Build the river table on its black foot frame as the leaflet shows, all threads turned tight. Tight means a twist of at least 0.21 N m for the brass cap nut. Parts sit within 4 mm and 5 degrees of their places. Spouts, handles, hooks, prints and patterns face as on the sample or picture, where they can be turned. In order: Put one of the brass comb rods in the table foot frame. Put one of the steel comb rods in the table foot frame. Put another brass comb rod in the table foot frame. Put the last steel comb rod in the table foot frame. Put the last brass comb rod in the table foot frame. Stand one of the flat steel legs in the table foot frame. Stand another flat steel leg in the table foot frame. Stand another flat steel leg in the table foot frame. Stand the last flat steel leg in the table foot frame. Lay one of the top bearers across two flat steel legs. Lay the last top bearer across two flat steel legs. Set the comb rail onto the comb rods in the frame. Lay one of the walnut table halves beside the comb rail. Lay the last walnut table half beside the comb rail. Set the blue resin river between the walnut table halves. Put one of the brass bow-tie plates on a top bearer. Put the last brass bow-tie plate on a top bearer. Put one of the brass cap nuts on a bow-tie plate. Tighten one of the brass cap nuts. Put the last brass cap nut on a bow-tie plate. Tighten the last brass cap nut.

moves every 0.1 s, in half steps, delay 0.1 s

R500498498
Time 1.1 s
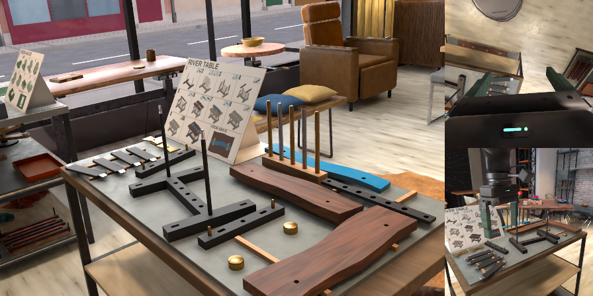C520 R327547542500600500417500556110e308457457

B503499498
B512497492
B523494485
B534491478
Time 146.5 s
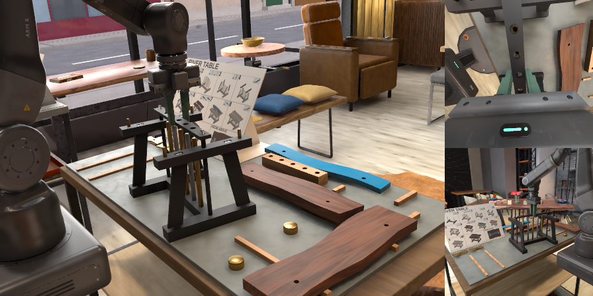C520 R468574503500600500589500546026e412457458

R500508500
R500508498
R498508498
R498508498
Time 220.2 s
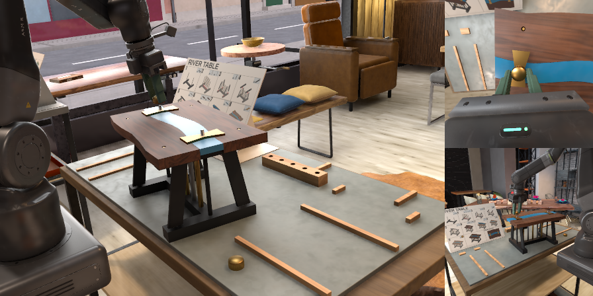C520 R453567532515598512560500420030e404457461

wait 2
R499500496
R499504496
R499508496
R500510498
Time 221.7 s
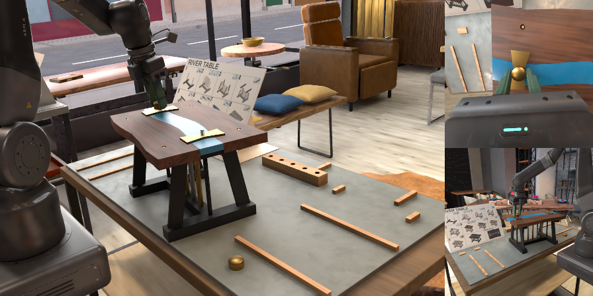C520 R453570532515598512560500420031e405457463

hold
R500498498496500503500
R500498498492500511500
R500500500487500518500
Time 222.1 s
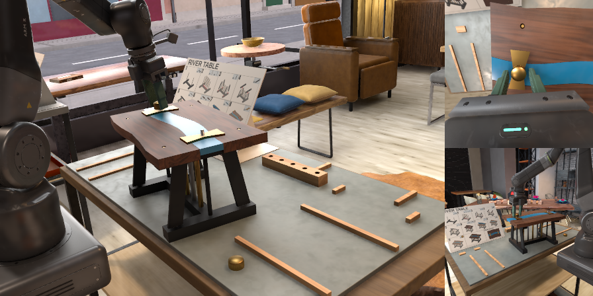C520 R453571532513599509560499420040e405457463

R502500500485500521500
R500500500488500516500
R500498498493500509500
hold
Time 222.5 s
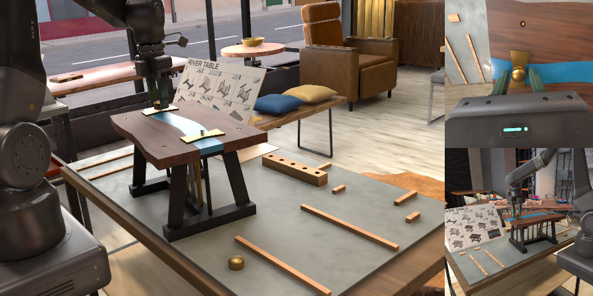C520 R453571532500600500560500420040e409460469

hold
R500500498502500500460
hold
hold
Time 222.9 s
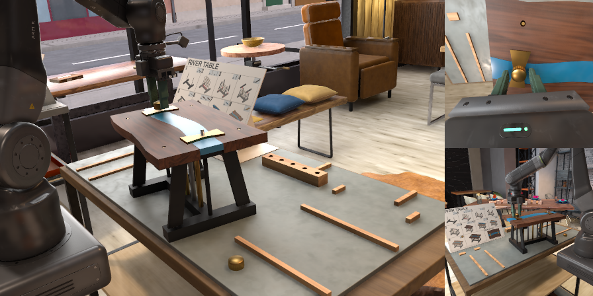C520 R453571532500600500560500420040e409460469

hold
hold
hold
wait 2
R500498498500544500500
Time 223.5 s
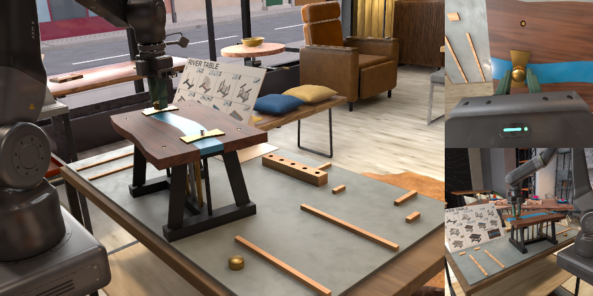C520 R453571532500600500560501420030e409460469

R500500498500588500500
R500500498500602500500
R500500498498604500500
R500500498500604500500
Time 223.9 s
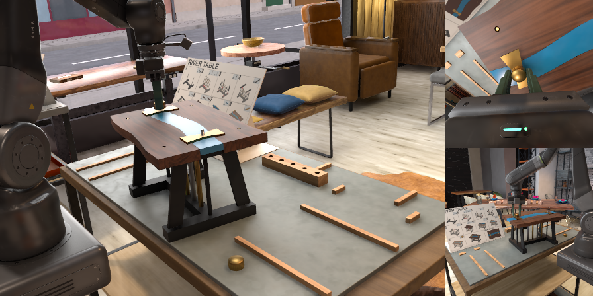C520 R453571532500600500492500400030e409460469

R500500498500604500500
R500500498500604500500
R499500496500602500500
R499500496500602500500
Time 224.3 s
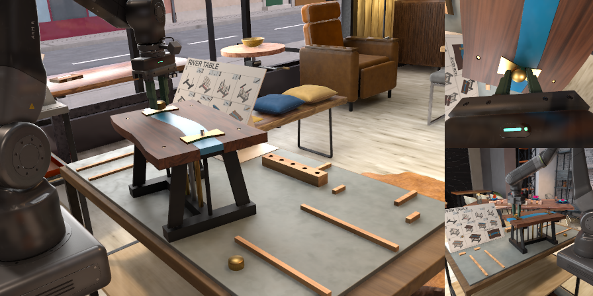C520 R453571532500600500424500435030e409460469

R499500496500604500500
R499500496500604502500
R499500496500604502500
R499500496500604500500
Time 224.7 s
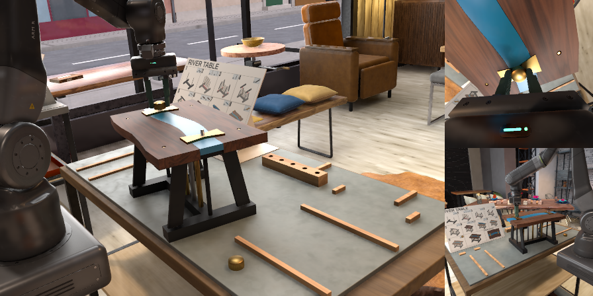C520 R453571532500600500400500499030e409460469

R499500496500604500500
R499500496500604502500
R499500496500604502500
R499500496500604500500
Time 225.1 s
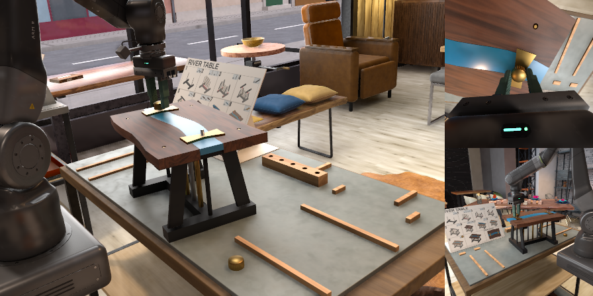C520 R453571532500600500429500570030e409460469

R499500496500604500500
R500500498500604502500
R500500498502602500500
R500500498502602500500
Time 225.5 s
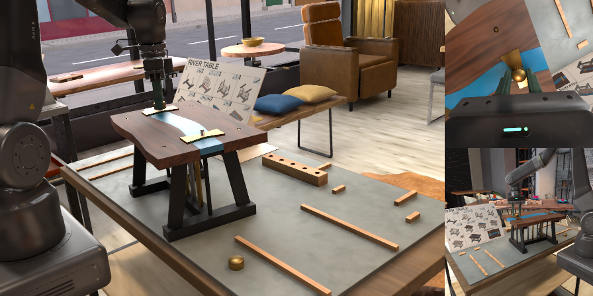C520 R453571532500600500510500600030e409460470

R500500498500604500500
R500500498500604500500
R500500498502604500500
R500500498500604500500
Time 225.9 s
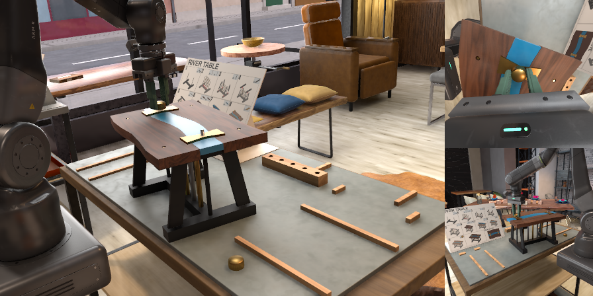C520 R453571532500600500578500563030e409460470

R500500498500604500500
R500500498500604500500
R500500498500596500510
R500500498500560500508
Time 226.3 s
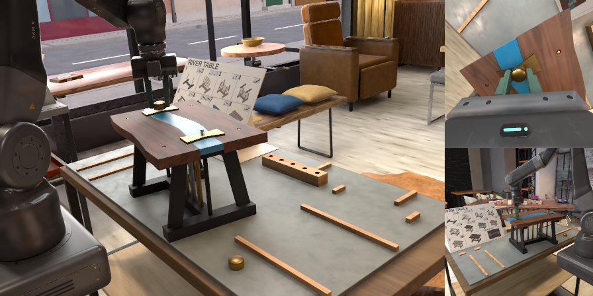C520 R453571532500600500600500500030e409460470

hold
hold
hold
hold
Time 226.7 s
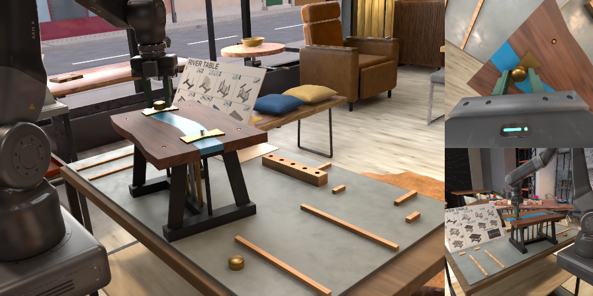C520 R453571532500600500598500482038e409460470

R500498498500492500500
R500498498502454500500
R500498498502412500500
R500498498500394500500
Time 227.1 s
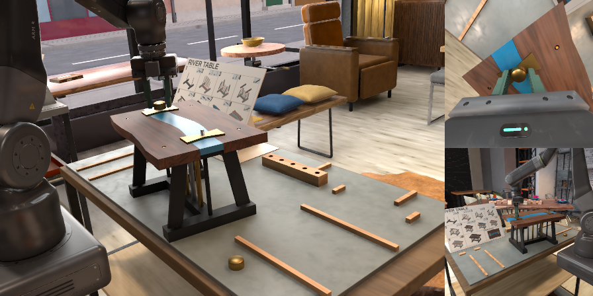C520 R453571532500600500599500517038e409460469

R500500498500392500500
R500500498500392500500
R500498498500390500500
R500498498500390500500
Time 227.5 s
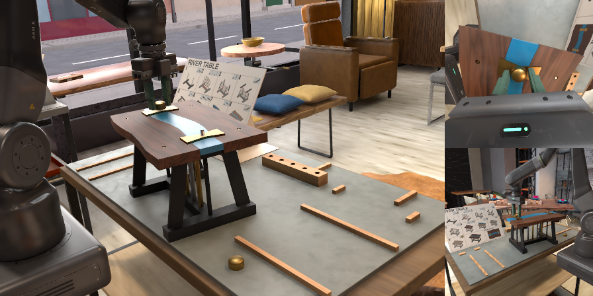C520 R453571532500600500554500584038e409460470

R500500498500390500500
R500500498500390500500
R498498498500392500500
R498498498500392500500
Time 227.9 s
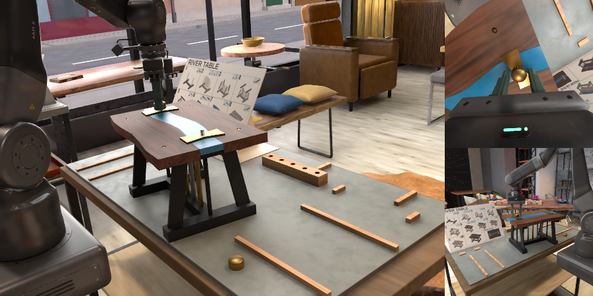C520 R453571532500600500474500596038e409460470

R500500498500390500500
R500500498500390500500
R500498498500392500500
R500498498500392500500
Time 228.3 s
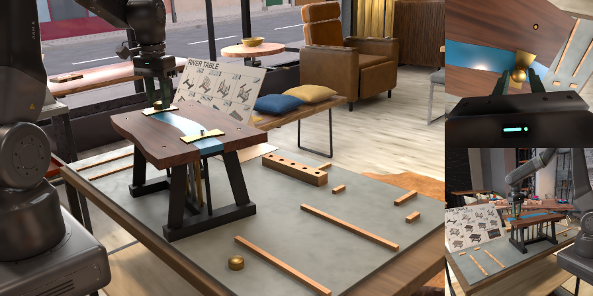C520 R453571532500600500411500545038e409460470

R500498498500390500500
R500500498500390500500
R500500498500390500500
R500498498500390500500
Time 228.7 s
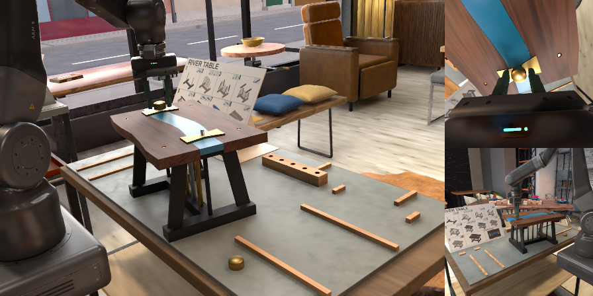C520 R453571532500600500407500464038e409460470

R500498498500392500500
R500498498500392500500
R500500498500390500500
R500500498502390500500
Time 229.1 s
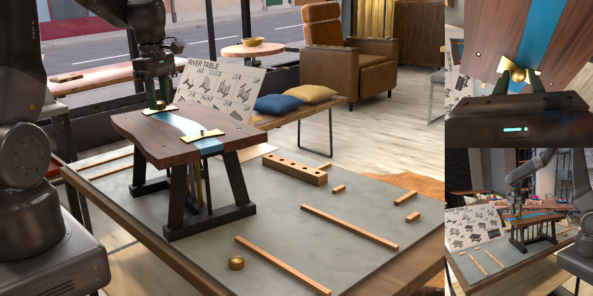C520 R453571532500600499454500411038e409460470

R500500498500392500500
R500498498500392500500
R500498498500390500500
R500498498500390500500
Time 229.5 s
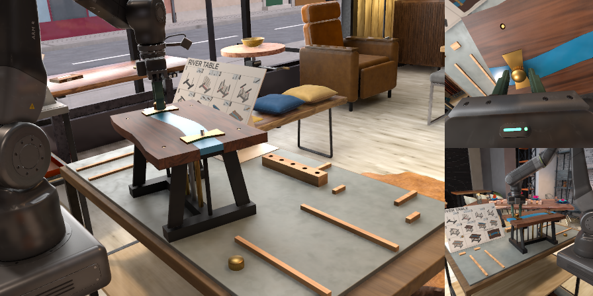C520 R453571532500600500545500411038e409460469

R500500498500398500500
R500500498500438500500
R500498498500478500500
hold
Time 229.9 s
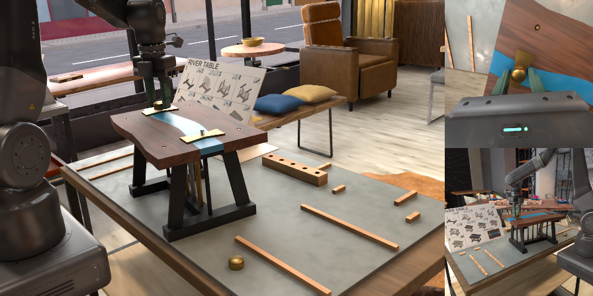C520 R453571532500600500582500442038e409460470

R500498498502500500462
hold
hold
hold
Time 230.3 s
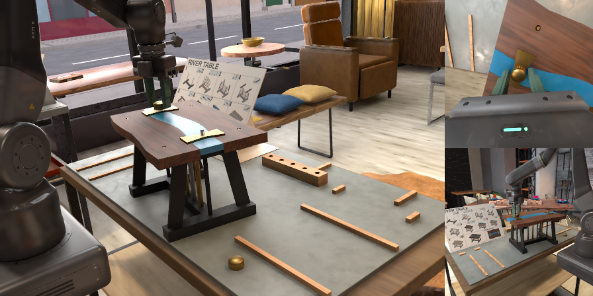C520 R453571532500600500582500443038e409460469

hold
R500500498
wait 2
R500500498500546500500
R500500498500594500500
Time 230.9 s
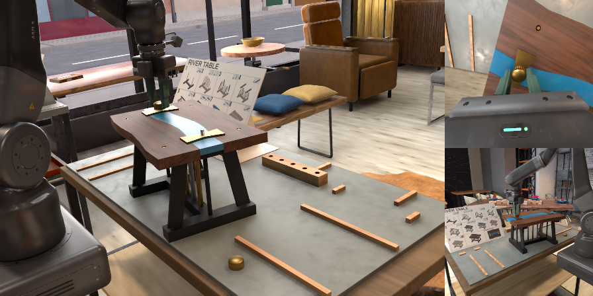C520 R453571532500600500579500439030e409460469

R500500498500608500500
R500500498500608502500
R500500498500610502500
R500500498500610500500
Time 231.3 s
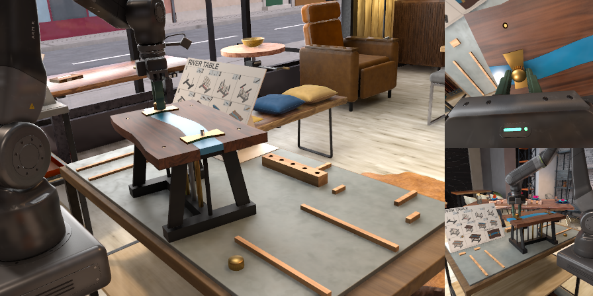C520 R453571532500600500509500400030e409460469

R500500498500610500500
R500500498500610500500
R500500498500608500500
R500500498500608500500
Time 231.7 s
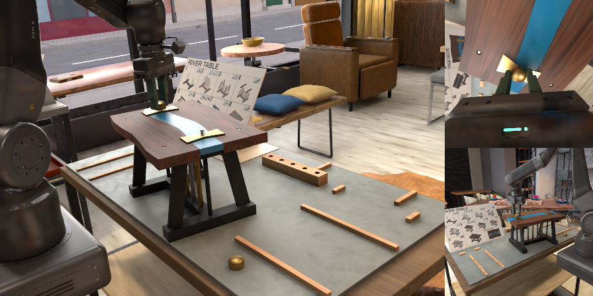C520 R453571532500600500432500426030e409460470

R499500496500610500500
R499500496500610500500
R499500496500610500500
R499500496500610500500
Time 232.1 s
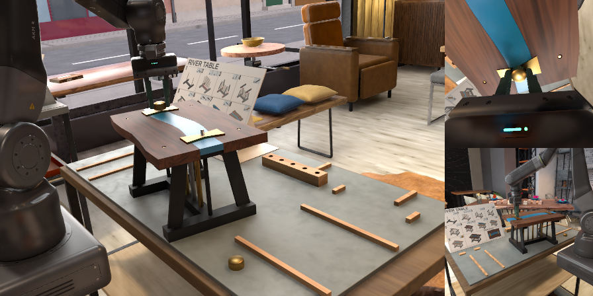C520 R453571532500600500400500490030e409460470

R499500496500610500500
R499500496500608500500
R499500496500608500500
R499500496500610500500
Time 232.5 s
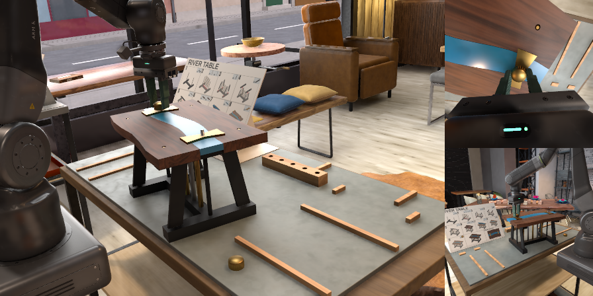C520 R453571532500600500426500567030e409460470

R500500498500610500500
R500500498500610500500
R500500498500610500500
R500500498500608500500
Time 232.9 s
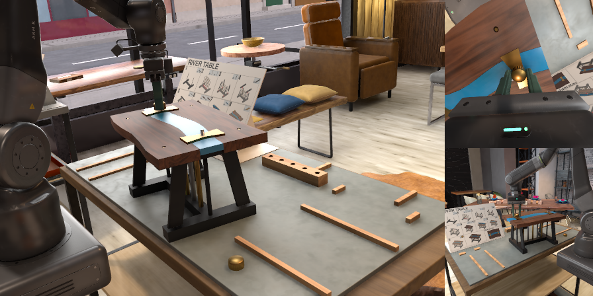C520 R453571532500600500511500599030e409460470

R500500498500608500500
R500500498500610500500
R500500498500610500500
R500500498500610500500
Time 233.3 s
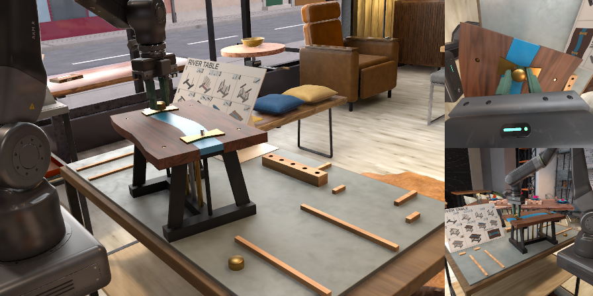C520 R453571532500600500581500559030e409460470

R500500498500610500500
R500500498500602500510
R500500498500562500508
R500500498500522500500
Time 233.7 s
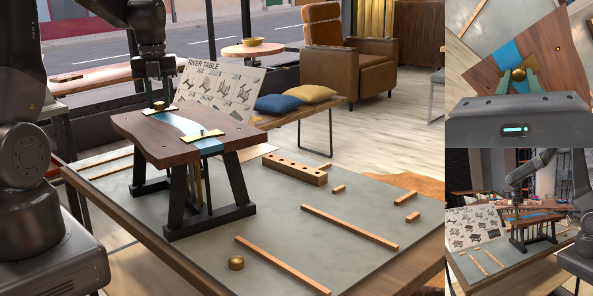C520 R453571532500600500599500487030e409460470

hold
R500500498500492500500
R500498498500452500500
R500498498500412500500
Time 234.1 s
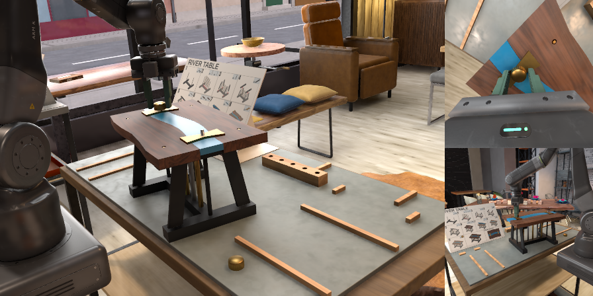C520 R453572532500600500599500485038e409460470

R500498498500394500500
R500500498500390500500
R500500498500390500500
R500500498500392500500
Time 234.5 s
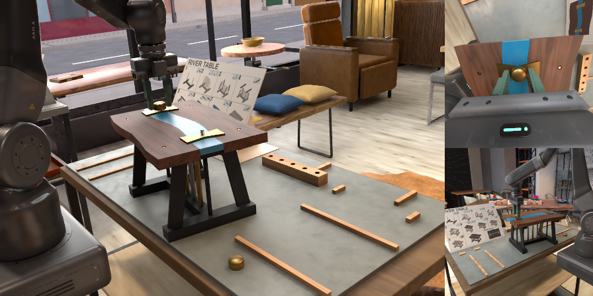C520 R453572532500600500577500564038e409460470

R500498498500392500500
R500498498500390500500
R500498498500390500500
R500500498500390500500
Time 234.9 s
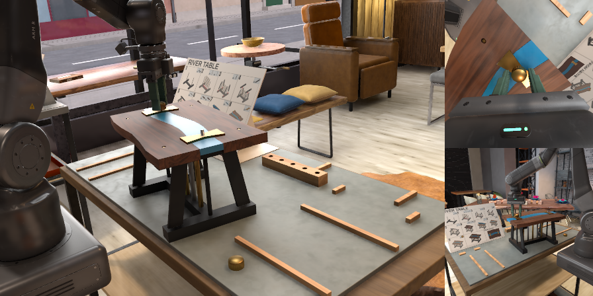C520 R453571532500600500504500600038e409460470

R500500498500390500500
R500498498500392500500
R500498498500392500500
R498500498500390500500
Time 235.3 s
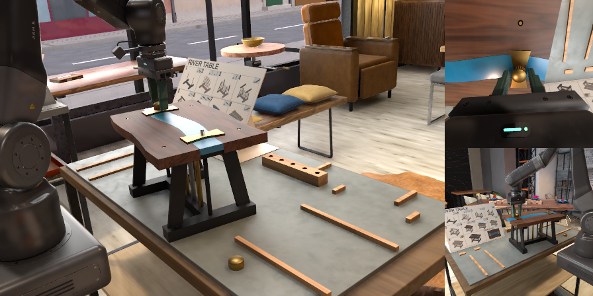C520 R453571532500600500429500570038e409460470

R498500498500390500500
R500498498500392500500
R500498498500392500500
R500498498500390500500
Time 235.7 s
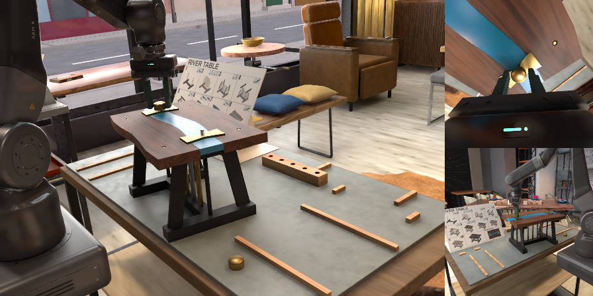C520 R453571532500600500400500495038e409460470

R500500498500390500500
R500500498500390500500
R500498498500390500500
R500498498500392500500
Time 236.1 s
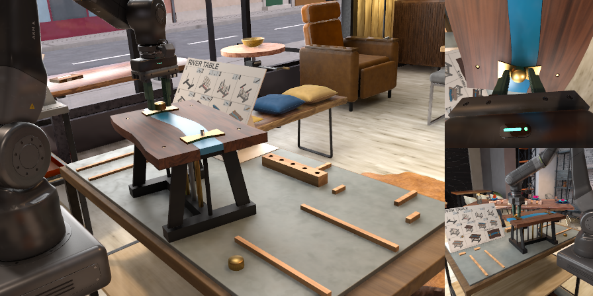C520 R453572532500600500438500422038e409460470

R500500498500392500500
R500500498502390500500
R500498498502390500500
R500498498500390500500
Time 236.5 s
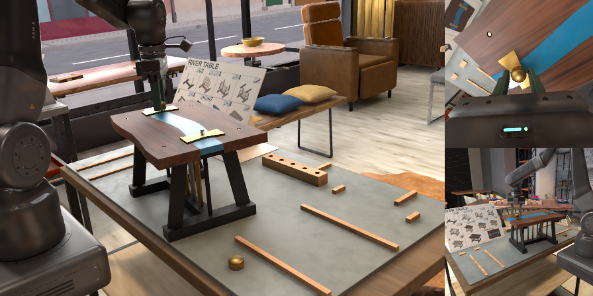C520 R453572532500600500516500401038e409460470

R500498498500390500500
R500500498500398500500
R500500498500438500500
hold
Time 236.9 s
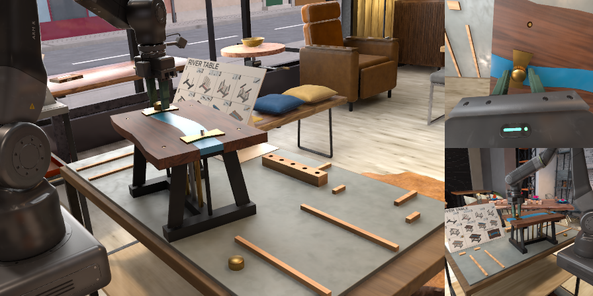C520 R453572532500600500576500436038e409460470

R500498498502498500500
R500498498502500500463
hold
hold
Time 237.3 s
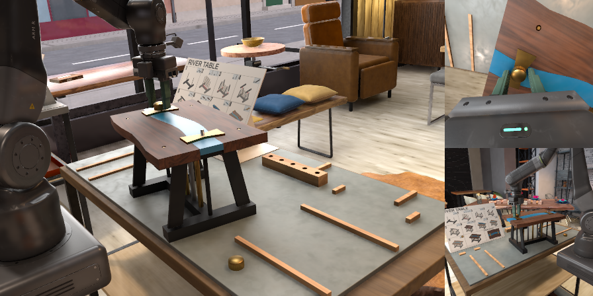C520 R453571532500600500582500443038e409460470

hold
hold
hold
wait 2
R500500498500546500500
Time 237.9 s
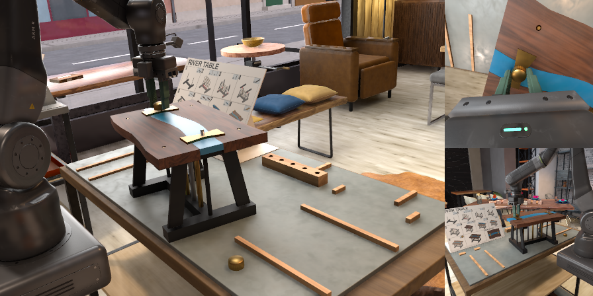C520 R453572532500600500582500443030e409460470

R500500498500592500500
R500500498500608500500
R500500498500610500500
R500500498500610500500
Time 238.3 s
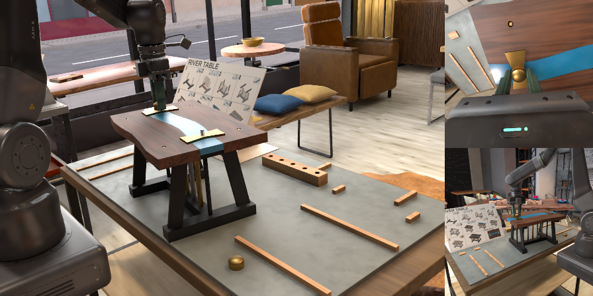C520 R453572532500600500520500402030e409460470

R500500498500610500500
R500500498500608500500
R500500498500608500500
R500500498500610500500
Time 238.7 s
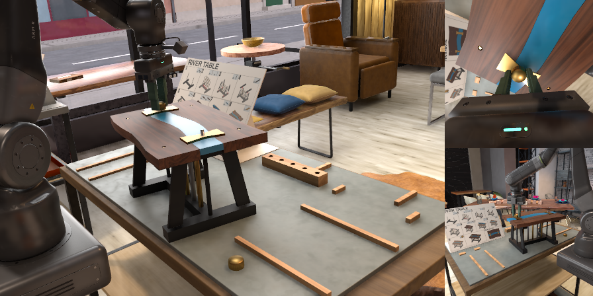C520 R453572532500600500450500414030e409460470

R499500496500610502500
R499500496500610502500
R499500496500610500500
R499500496500610500500
